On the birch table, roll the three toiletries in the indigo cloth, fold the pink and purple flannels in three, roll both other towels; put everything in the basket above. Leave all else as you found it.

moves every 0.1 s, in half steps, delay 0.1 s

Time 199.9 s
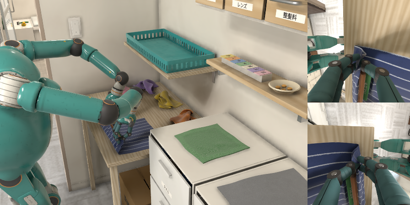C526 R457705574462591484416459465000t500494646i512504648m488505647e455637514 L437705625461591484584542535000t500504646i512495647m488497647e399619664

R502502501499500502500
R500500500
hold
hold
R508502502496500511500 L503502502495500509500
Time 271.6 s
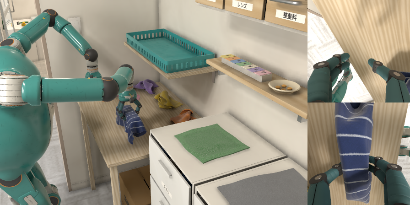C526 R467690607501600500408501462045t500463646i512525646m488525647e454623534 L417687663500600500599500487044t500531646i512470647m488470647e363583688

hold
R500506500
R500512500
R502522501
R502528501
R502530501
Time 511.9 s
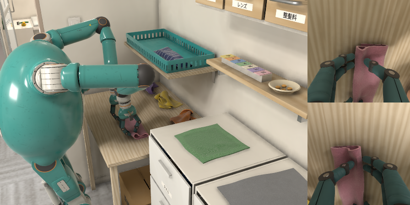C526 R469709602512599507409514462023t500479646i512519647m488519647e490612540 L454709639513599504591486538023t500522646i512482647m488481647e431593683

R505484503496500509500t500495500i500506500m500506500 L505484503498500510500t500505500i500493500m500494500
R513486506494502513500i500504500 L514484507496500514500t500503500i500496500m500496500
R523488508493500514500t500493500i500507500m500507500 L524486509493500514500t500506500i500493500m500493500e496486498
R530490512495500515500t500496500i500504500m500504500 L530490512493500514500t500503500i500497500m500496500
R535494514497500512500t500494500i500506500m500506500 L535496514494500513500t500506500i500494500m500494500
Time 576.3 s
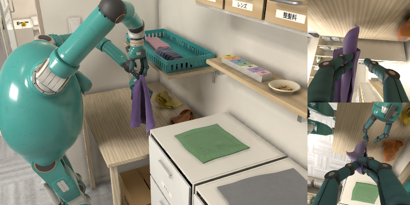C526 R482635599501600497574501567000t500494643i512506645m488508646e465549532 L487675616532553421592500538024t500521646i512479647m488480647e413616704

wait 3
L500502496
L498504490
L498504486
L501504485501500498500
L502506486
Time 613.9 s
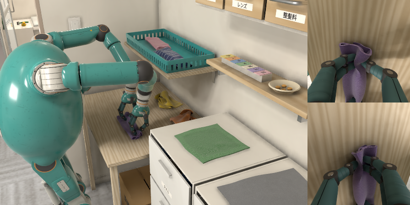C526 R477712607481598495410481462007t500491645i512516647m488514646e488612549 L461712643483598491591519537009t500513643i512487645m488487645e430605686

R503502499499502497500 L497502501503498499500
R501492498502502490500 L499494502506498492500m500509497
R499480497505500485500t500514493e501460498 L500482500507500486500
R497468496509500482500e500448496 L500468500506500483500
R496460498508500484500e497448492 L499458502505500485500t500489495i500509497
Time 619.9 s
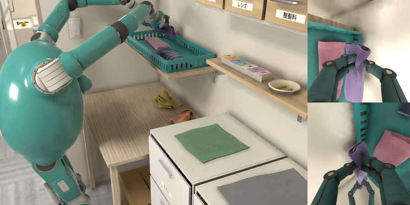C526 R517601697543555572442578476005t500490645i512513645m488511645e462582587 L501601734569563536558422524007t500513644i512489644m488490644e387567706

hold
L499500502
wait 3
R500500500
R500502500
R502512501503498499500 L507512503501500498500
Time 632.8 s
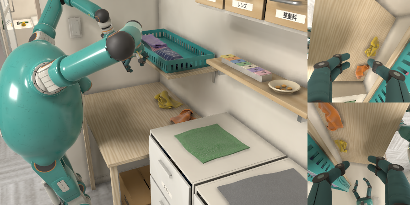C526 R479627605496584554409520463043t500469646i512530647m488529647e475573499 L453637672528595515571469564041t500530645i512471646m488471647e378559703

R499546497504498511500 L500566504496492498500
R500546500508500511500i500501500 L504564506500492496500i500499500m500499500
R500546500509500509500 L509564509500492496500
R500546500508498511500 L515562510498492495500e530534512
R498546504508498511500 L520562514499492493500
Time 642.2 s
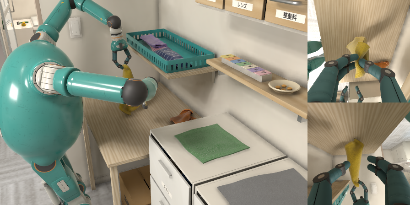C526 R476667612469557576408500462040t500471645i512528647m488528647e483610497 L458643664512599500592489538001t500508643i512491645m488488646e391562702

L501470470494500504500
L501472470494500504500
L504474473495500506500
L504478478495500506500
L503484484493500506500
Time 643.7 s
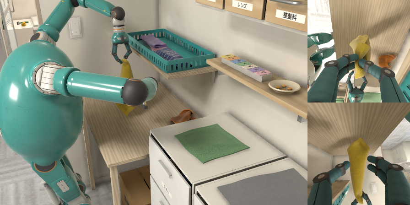C526 R476667612469557576408500462040t500471645i512528647m488528647e483610497 L459633654504599491592500538001t500508642i512491645m488488646e395560698

hold
hold
hold
hold
hold
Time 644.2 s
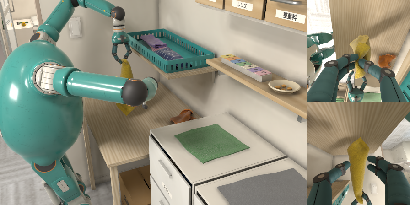C526 R476667612469557576408500462040t500471645i512528647m488528647e483610497 L459633654504599491592500538001t500508642i512491645m488488646e394560698

hold
hold
hold
hold
hold
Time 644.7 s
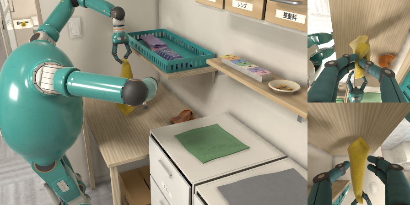C526 R476667612469557576408500462040t500471645i512528647m488528647e483610497 L459633654504599491592500538001t500508642i512491645m488488646e394560698

hold
hold
hold
hold
hold
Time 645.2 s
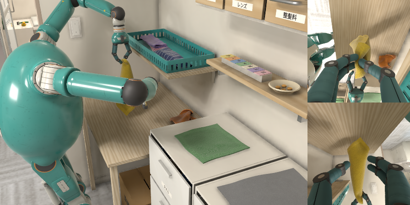C526 R476667612469557576408500462040t500471645i512528647m488528647e483610497 L459633654504599491592500538001t500508642i512491645m488488646e394560698

hold
hold
hold
hold
hold
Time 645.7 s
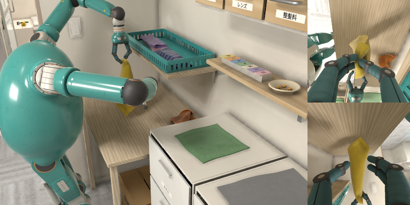C526 R476667612469557576408500462040t500471645i512528647m488528647e483610497 L459633654504599491592500538001t500508642i512491645m488488646e395560698

hold
hold
hold
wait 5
L499484502500512500500
L499468502501522498500
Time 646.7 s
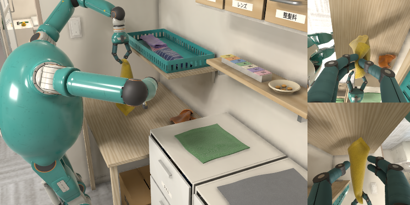C526 R476667612469557576408500462040t500471645i512528647m488528647e483610497 L459633654504599491593500537001t500508642i512491645m488488646e394560698

L499452502499526497500e492488494
L500442500499528497500
L500448500501528498500
L501464503501530498500
L502480501502542496500
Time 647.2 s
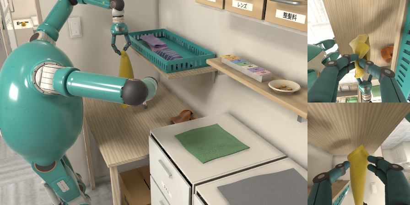C526 R476667612469557576408500462040t500471645i512528647m488528647e483610497 L459620654504599490599498512001t500508642i512491645m488489646e392558698

L500492500501558494500
L500500500502564492500
L499500502503566493500e502508505
L500500500503566493500
L501500498502566492500
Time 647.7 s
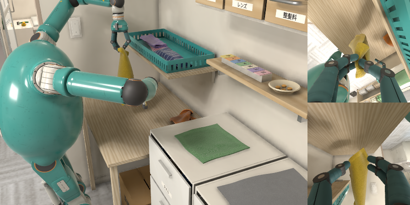C526 R476667612469557576408500462040t500471645i512528647m488528647e483610497 L459618654504599490593493463001t500508642i512492645m488489646e393560699

L500502500501566494500
L499500502503566495500
L500500500503564493500m500512495e504506502
L500500500502566492500
L500500500501566494500
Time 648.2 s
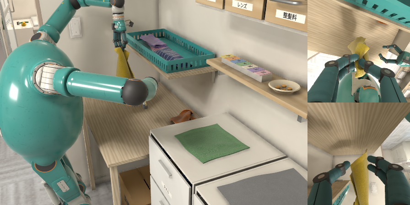C526 R476667612469557576408500462040t500471645i512528647m488528647e482610497 L459618654504599490547489412000t500508642i512492645m488489646e394564701

L500502500503566495500
L500500500503566493500
L500498500502566492500e504506502
L500498500501566494500
L500500500503566495500t500491496
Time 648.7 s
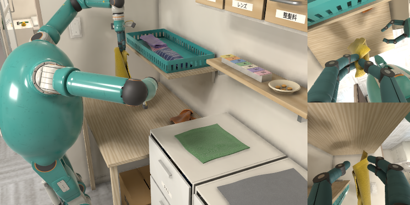C526 R476667612469557576408500462040t500471645i512528647m488528647e482610497 L459618654504599490485491402000t500507642i512493645m488490646e395567703

L500502500503566493500
L500500500502564492500
L500500500501564494500e503508504
L500500500503566495500
L500500500503566493500
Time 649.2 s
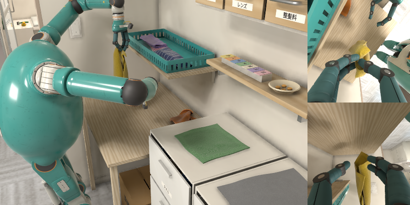C526 R476667612469557576408500462040t500471645i512528647m488528647e483610497 L459618654504599490430496429000t500507642i512494644m488490646e397571704

L500498500501562494500m500512495
L500500500500538496500
L500500500501512498500
hold
Lt500491496
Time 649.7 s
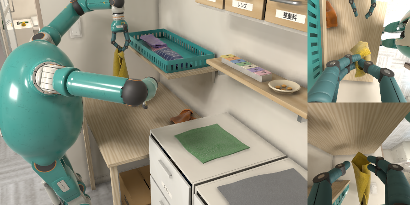C526 R476667612469557576408500462040t500471645i512528647m488528647e483610497 L459618654504599490409500458000t500507642i512497643m488490646e398572705

hold
hold
Li500505498
hold
hold
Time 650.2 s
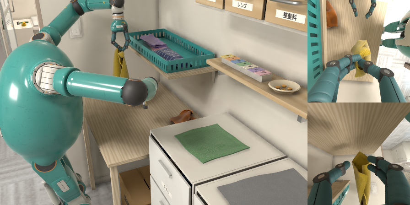C526 R476667612469557576408500462040t500471645i512528647m488528647e483610497 L459618654504599490409500458000t500506642i512497643m488490646e398572705

hold
hold
hold
hold
hold
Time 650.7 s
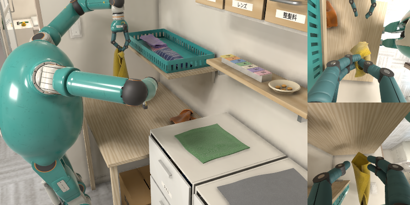C526 R476667612469557576408500462040t500471645i512528647m488528647e483610497 L459618654504599490409500458000t500506642i512497643m488490646e398572705

hold
hold
hold
hold
hold
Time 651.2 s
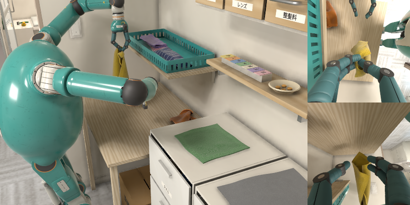C526 R476667612469557576408500462040t500471645i512528647m488528647e483610497 L459618654504599490409500458000t500506642i512497643m488490646e398572705

hold
hold
hold
hold
hold
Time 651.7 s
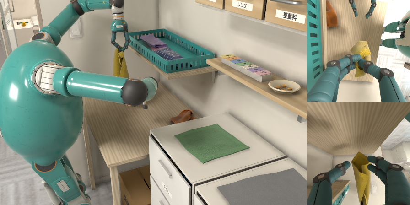C526 R476667612469557576408500462040t500471645i512528647m488528647e483610497 L459618654504599490409500458000t500506642i512497643m488490646e398572705

hold
hold
hold
hold
hold
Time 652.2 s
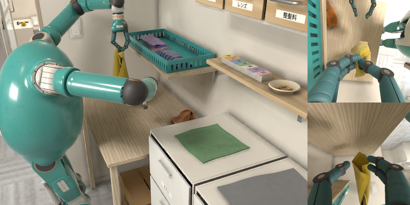C526 R476667612469557576408500462040t500471645i512528647m488528647e483610497 L459618654504599490409500458000t500506642i512497643m488490646e398572705

hold
hold
hold
hold
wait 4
R499500502502500501500t500501500i500499500m500498500 L500502500499486502500
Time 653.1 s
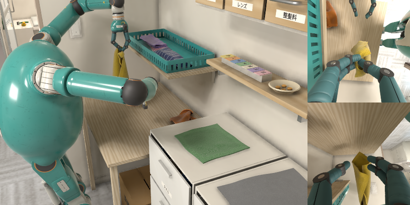C526 R476667612469557576408500462040t500471645i512528647m488528647e483610497 L459618654504599490409500458000t500506642i512497643m488490646e398572705

L498502499498472504500
R500498504504500502500t500504499i500496499m500496499 L498504499498466504500e495490497
R499496506504500502500t500501500i500498500m500499500 L498506499500466504500m500513495
R498496508504500502500t500504499i500497499m500496499 L496506498500466504500
R499494511t500499500i500500501m500499500 L496508498498464504500
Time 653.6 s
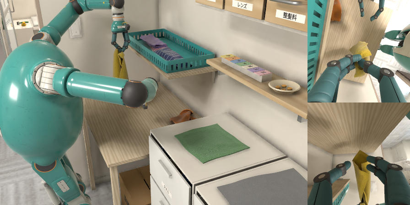C526 R476666613468555577408500462035t500473645i512526646m488526647e483612497 L459619654504599490424497435000t500506642i512498643m488489647e397571704

R500494513504500502500t500500501m500499500 L496510500498464504500
R499494515504500502500t500499501i500501500e502516505 L496512500498466504500
R498494514504500502500t500503500i500497499m500497500 L496512498498466504500
R498492514t500501500i500499500m500500501 L497512496498466504500
R499492515504500502500t500504499i500496499m500497499 L496512498499466502500
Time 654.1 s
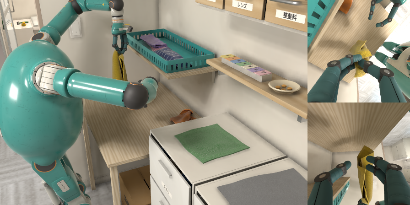C526 R476664617467552579408500462033t500474645i512525646m488523646e483615499 L457622654504599490450493414000t500506642i512499643m488489647e396571705

R499492515t500501500i500501500m500499500 L495512497501466503500e494492499
R499492515504500502500i500499500m500500499 L495512497500466504500e495490497
R499492515504500502500m500501500 L495512497498466504500
R499492515504502502500 L496512498498466504500
R498494514504502502500i500501500 L496512498498466504500
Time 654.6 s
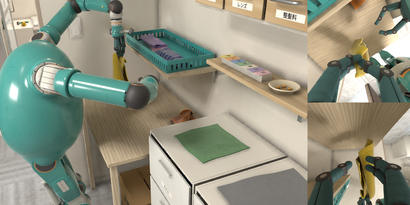C526 R476662621466549580408499462030t500476645i512524646m488523646e484616502 L456625653504599490481491402000t500506642i512499642m488490647e395569704

R498494513504500500500t500504499i500497499m500497499 L496510498498464504500
R499494511t500502500i500498500m500499500 L496508498498464504500
R498496508504500502500t500504499i500496499m500497499 L496508498498466504500
R499498506504500502500t500500501i500499501m500499501 L498506499498466504500
R500498504504500502500t500503499i500498500m500498500e498520499 L498504499500466504500
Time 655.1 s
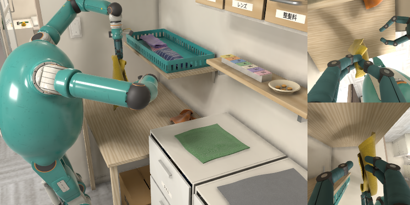C526 R475660624466546582407500462025t500479645i512521646m488521646e485618503 L455628653504599490515489402000t500506642i512499642m488490647e394569705

R500498504504500502500t500499501i500500501m500500501e496522498 L498502499500468504500e498488495
Re498514499 L500500500499480502500t500491496
hold
R500500500
L500500500
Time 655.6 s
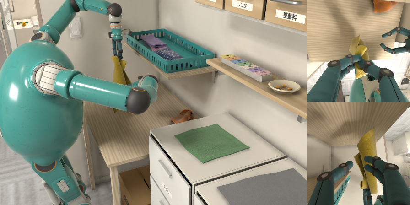C526 R475660625466544583407500462026t500478646i512521647m488521647e484621503 L455629652504599490533489406000t500506642i512499642m488489647e394568704

Lt500491496i500503499m500514494
hold
hold
Lt500490496
hold
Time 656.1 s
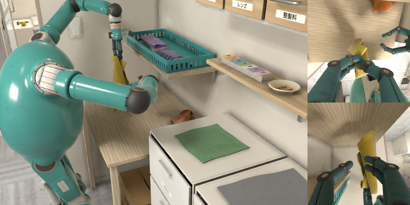C526 R475660625466544583407500462026t500478646i512521647m488521647e484621503 L455629652504599490533489406000t500506643i512499643m488489647e394568704

hold
Lt500490495i500504499m500515494
hold
hold
hold
